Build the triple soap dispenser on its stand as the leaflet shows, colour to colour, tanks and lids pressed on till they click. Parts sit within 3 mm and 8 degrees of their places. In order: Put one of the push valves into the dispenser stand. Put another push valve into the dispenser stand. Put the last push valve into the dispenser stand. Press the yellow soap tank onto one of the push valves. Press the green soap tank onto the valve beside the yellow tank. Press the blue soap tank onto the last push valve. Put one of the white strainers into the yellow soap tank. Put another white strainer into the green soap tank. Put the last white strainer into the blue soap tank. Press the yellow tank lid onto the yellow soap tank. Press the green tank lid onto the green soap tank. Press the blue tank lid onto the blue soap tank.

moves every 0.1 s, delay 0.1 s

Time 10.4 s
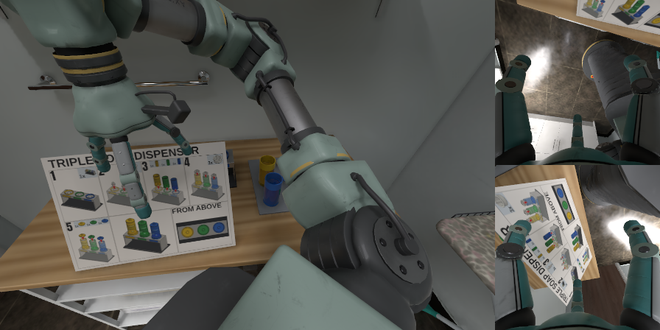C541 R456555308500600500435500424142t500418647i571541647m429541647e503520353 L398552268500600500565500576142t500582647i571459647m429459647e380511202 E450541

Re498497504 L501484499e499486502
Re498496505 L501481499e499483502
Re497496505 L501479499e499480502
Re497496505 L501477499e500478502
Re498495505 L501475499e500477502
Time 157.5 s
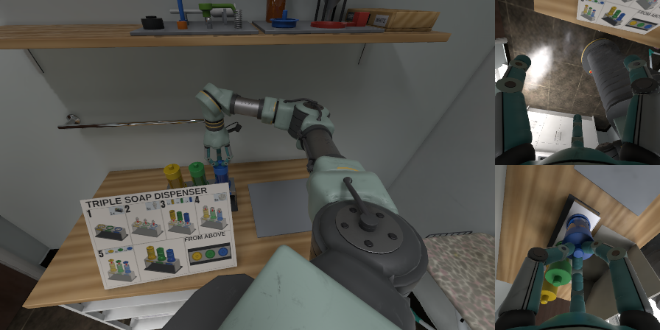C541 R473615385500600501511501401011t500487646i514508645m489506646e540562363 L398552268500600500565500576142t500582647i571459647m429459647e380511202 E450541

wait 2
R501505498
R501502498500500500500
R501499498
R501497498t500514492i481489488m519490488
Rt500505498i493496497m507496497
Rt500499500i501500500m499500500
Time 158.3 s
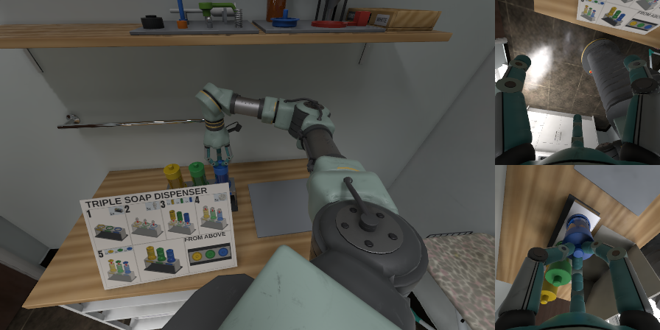C541 R473614384500600501511501401011t500487645i514508646m489506646e541561362 L398552268500600500565500576142t500582647i571459647m429459647e380510202 E450541

Rt500498500i502501500m498501500
Rt500497499i502501499m498502499
Rt500497499i503502499m497502499
Rt500497500
Ri501501500m497502500
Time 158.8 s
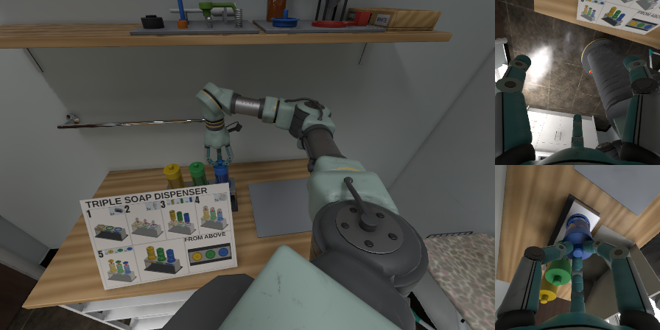C541 R473614384500600501511501401018t500483645i516509645m486507645e541561362 L398552267500600500565500576142t500582647i571459647m429459647e380510202 E450541

Rt500498501i500500501m497502501
Rt500498501i500500501
Rm498502501
Ri501501501
Rt500499500
hold
R500496498t500496500i504502500m496502500
R500488498t500487500i512507500m489506500
R502478498t500484500i515509500m486508500
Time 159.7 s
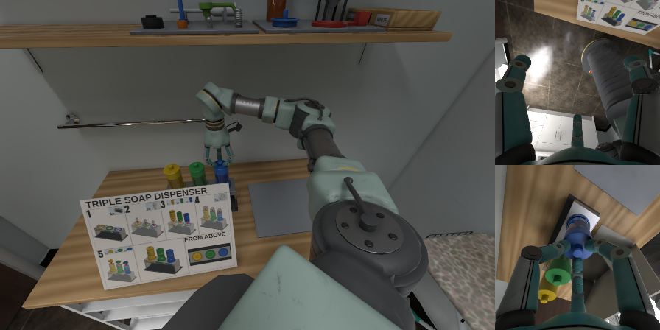C541 R473614384500600501511501401027t500478647i519511647m481511646e541561362 L398552267500600500565500576142t500582647i571459647m429459647e380510202 E450541

R513467497i511507500
R526462495
R541470492i502501500
R550482490
R550493491
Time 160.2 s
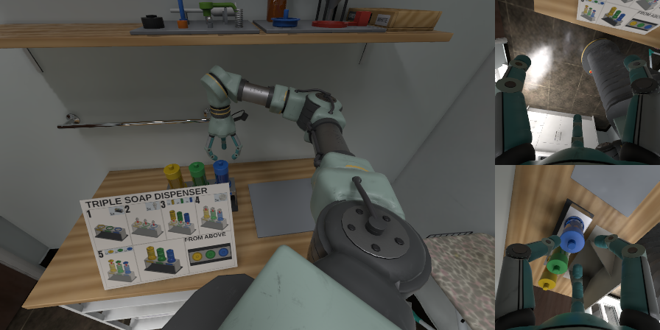C541 R481602383499600501511501401059t500462647i533519647m468519646e548555362 L398552267500600500565500576142t500582647i571459647m429459647e380510201 E450541

R542496492
R529498494
R519498495
R511498497
R507498498
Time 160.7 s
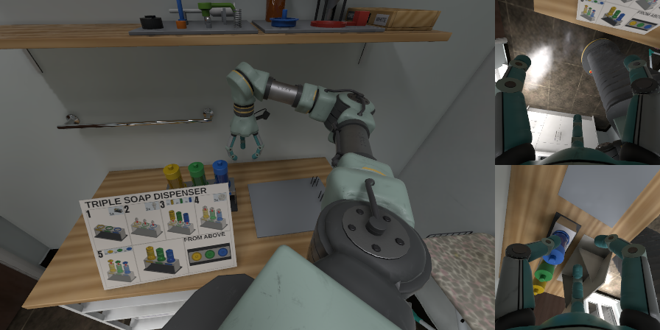C541 R497600380499600501511501401059t500462647i533519647m467519646e563554357 L398552268500600500565500576142t500582647i571459647m429459647e379511202 E450541

hold
hold
hold
hold
hold
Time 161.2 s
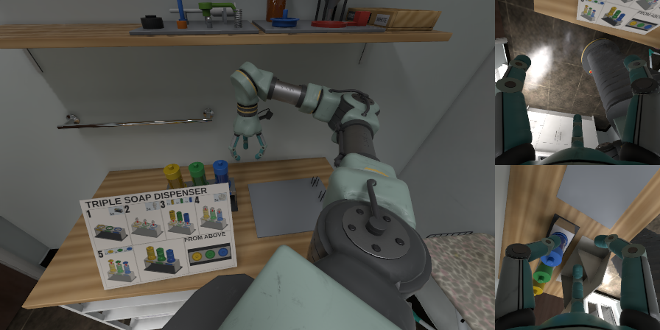C541 R499600380500600501511501401059t500462647i533519647m467519646e565554357 L398552268500600500565500576142t500582647i571459647m429459647e380511202 E450541

hold
R500498498
hold
hold
hold
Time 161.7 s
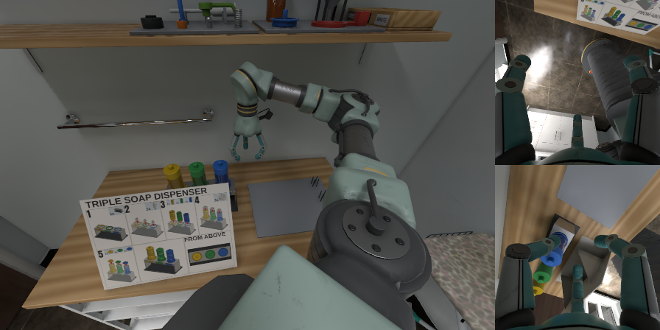C541 R499600380500600501511501401059t500462647i533519647m467519646e565554357 L398552268500600500565500576142t500582647i571459647m429459647e380510202 E450541

hold
hold
hold
hold
hold
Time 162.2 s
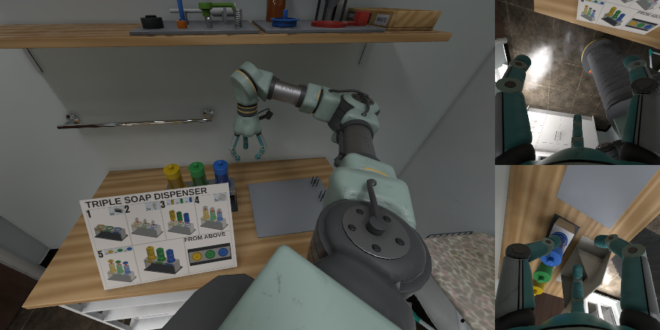C541 R499600380500600501511501401059t500462647i533519647m467519646e565554357 L398552268500600500565500576142t500582647i571459647m429459647e380510202 E450541

done
